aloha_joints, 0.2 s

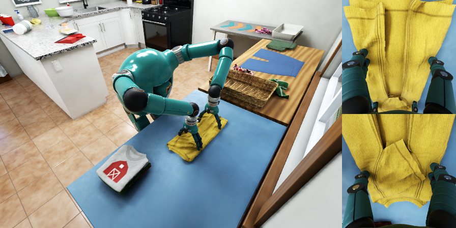R joints 128 55 -112 109 100 -59 74, 470 -115 800, 0 0 -100, 100 0 0, 126, tips 0 -75 146, 12 74 146, -12 74 147. L joints 132 50 -116 107 -76 55 74, 474 91 801, 0 0 -100, 100 0 0, 126, tips 0 75 145, 12 -74 147, -12 -74 147. Torso joints 388. Base. Camera 838 -640 1574, -52 54 -66, 73 68 -3
[2.311, 0.870, -2.026, 1.863, -1.321, 0.964, 1.297, 1.00, 0.000, 0.075, 0.145, 0.012, -0.074, 0.147, -0.012, -0.074, 0.147, 2.237, 0.959, -1.947, 1.903, 1.753, -1.037, 1.294, 1.00, 0.000, -0.075, 0.146, 0.012, 0.074, 0.146, -0.012, 0.074, 0.147, 0.388, 0.000, 0.000, 0.000]

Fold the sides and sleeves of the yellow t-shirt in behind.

[2.306, 0.867, -2.028, 1.862, -1.326, 0.960, 1.300, 1.00, 0.000, 0.075, 0.145, 0.012, -0.074, 0.146, -0.012, -0.074, 0.146, 2.232, 0.958, -1.948, 1.901, 1.748, -1.033, 1.295, 1.00, 0.000, -0.076, 0.145, 0.012, 0.074, 0.146, -0.012, 0.074, 0.146, 0.388, 0.000, 0.000, 0.000]
